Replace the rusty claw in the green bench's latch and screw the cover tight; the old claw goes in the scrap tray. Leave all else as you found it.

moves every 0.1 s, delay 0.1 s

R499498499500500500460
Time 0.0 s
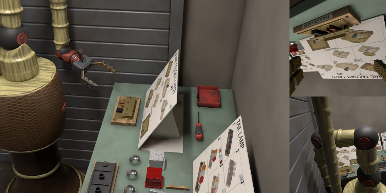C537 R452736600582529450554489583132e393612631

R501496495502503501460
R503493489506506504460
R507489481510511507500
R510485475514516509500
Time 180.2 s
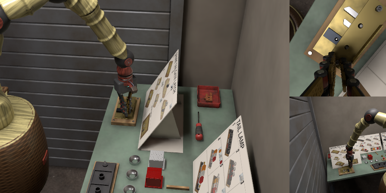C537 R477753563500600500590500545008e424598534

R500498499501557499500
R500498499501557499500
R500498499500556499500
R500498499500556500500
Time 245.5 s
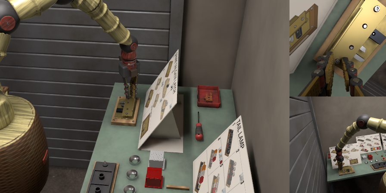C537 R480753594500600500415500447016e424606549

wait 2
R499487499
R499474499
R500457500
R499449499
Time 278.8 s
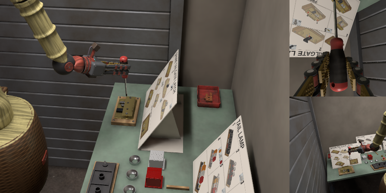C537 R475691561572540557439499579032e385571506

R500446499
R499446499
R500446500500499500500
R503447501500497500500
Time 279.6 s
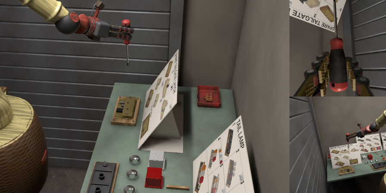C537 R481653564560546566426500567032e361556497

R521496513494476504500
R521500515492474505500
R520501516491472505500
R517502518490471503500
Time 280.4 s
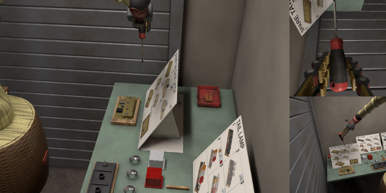C537 R496654578499569572400500499032e399562505

R504504513490471498500
R501505511490472496500
R499505508490472495500
R497504504491472494500
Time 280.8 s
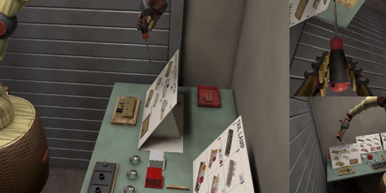C537 R498657584473581552412501453032e419574516

R496506501492472494500
R496507498492472493500
R496507494492471492500
R497507490493471491500
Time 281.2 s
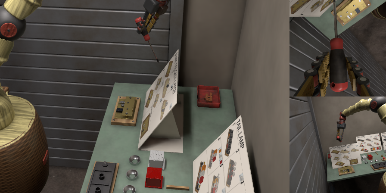C537 R497661584465589528439501421032e424580524

R498508487495472490500
R500508483496472490500
R502508480496471489500
R505509477497471489500
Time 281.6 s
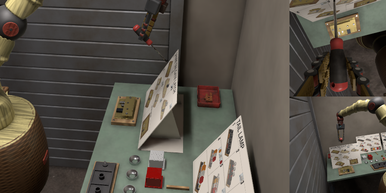C537 R497664578470595510472502404032e424581527

R508510474498472489500
R512510472500472489500
R515510470501471488500
R519510469502471488500
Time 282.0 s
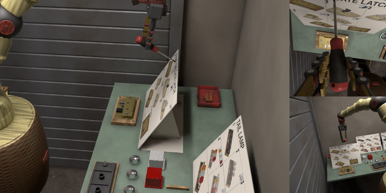C537 R503670566486599499520502402032e419577524

R523511469503472489500
R529511469504472489500
R533512469505472489500
R537512470506472490500
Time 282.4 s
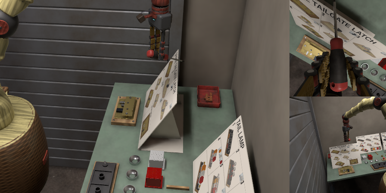C537 R513675555499600501554501416032e418575520

R540512472507472491500
R545513475508472492500
R548512478509472492500
R550513482510473494500
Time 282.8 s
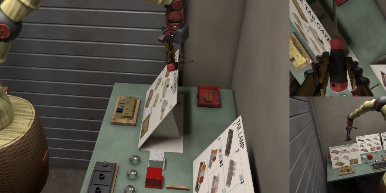C537 R532681545508599514584501445032e426580513

R551513485510474495500
R547520489509477495500
R539528492508480496500
R526536496506486497500
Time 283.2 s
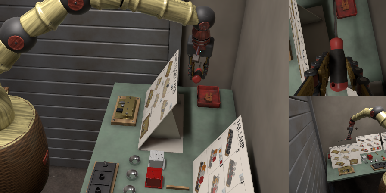C537 R553689539505596529598501479032e444597507

R514541498504493498500
R504544499502497498500
R500545499
R498545499
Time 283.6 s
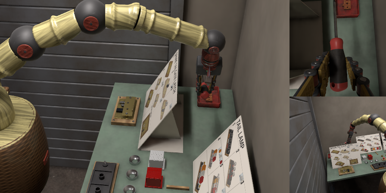C537 R559710539503594534600500491032e455614505

R499546499501501500500
R499546499
R498546499
R498544499
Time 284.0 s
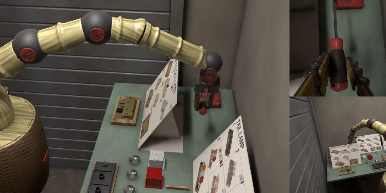C537 R559728539503594534600501490032e459621505

R498543500
R498545500
R498544500
R498537499
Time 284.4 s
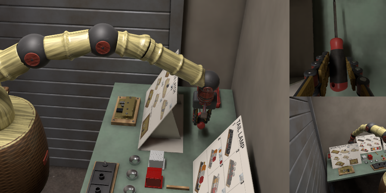C537 R559748539503594534600500490032e462633506

R499526499
R499513499
hold
R498497499
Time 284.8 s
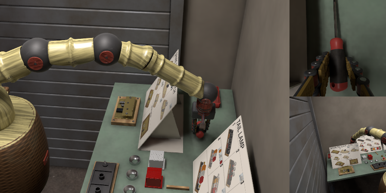C537 R559759539503594534599500490032e464641506

hold
hold
hold
R499499499
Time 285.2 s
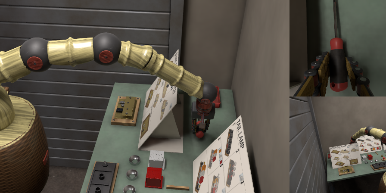C537 R559758539503594534599500490032e464641506

R498500499
R498501499
R498502499
R499502499
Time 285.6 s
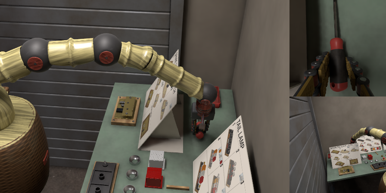C537 R559760539503594534599500490032e464642506

R499502500
R499501500
R498501499
R498501499
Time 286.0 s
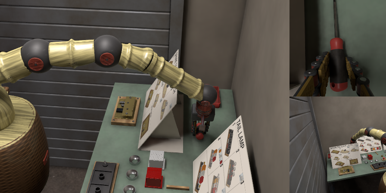C537 R559761539503594534599500490032e465644506

R498501499
R498501499
R498502499
hold
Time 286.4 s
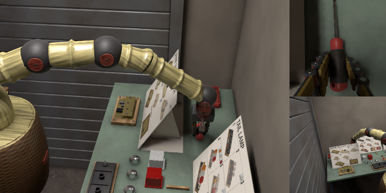C537 R559762539504594535599500490032e465644506

R498497499500500500500
hold
hold
hold
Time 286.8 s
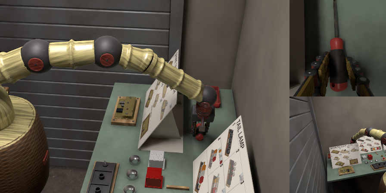C537 R559762539504594535599500490032e465644506

hold
R499498500
R499498500500500500515
hold
hold
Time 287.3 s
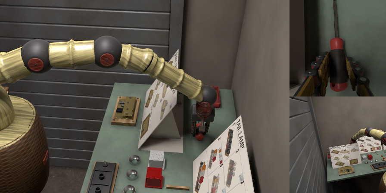C537 R559762539503594534599500490032e465644506

hold
hold
hold
hold
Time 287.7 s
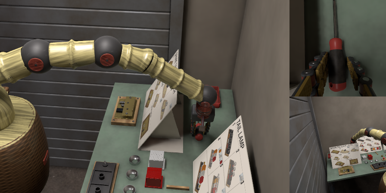C537 R559762539503594535599500490042e465644506

hold
R498495499
R498488499
R499478499
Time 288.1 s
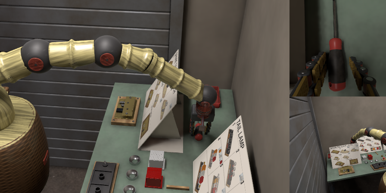C537 R559761539503594535599500490047e465644506

R499468499
R499460499
R498458499
R498458499
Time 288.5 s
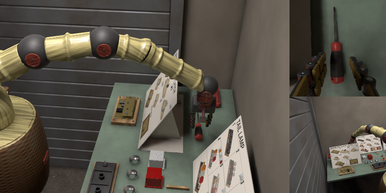C537 R559746539504594535599500490047e462632506

R498459499
R499459499
R499459499
R498459499
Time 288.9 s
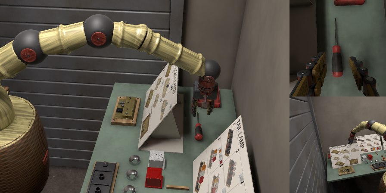C537 R559731539504594535599500490047e460625506

R498458499
R498458499
R499458499
R499459499
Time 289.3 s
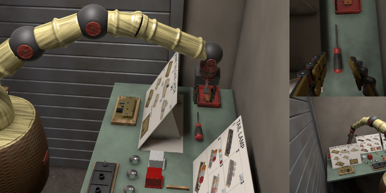C537 R559712539504594535599500490047e455615505

R499459499
R498458499500500500540
R498455499500500500540
R498452499500500500540
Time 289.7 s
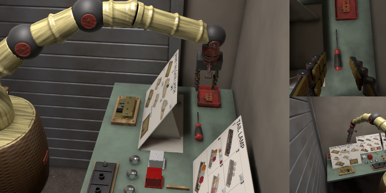C537 R559697539504594534599500490047e453610505

R498449499500500500540
R498450499500500500540
R498458499500500501540
R498471499
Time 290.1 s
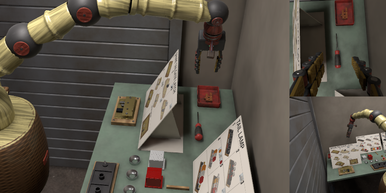C537 R559677539504594534599499489062e451605505

R499486499
hold
hold
hold
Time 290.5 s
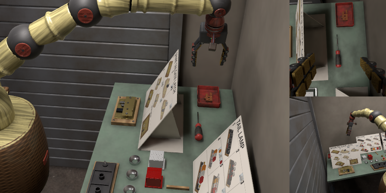C537 R559672539503594534599500490090e451606505

hold
R497498499
hold
hold
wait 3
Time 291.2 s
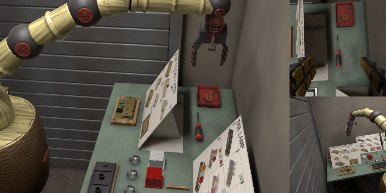C537 R559672539503594534599500490090e451605505

R497498498
hold
hold
hold
hold
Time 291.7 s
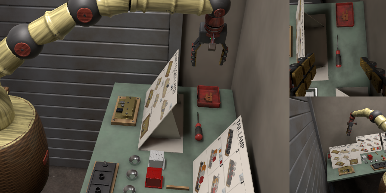C537 R559672539503594534599500490090e451605505

hold
hold
hold
hold
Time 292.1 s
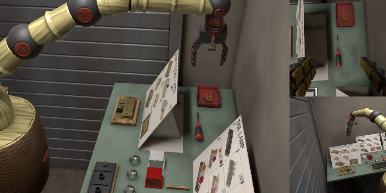C537 R559672539503594534599500490090e451605505

hold
hold
hold
hold
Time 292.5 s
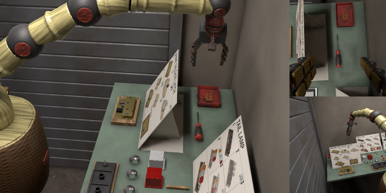C537 R559672539503594534599500490090e451605505

done
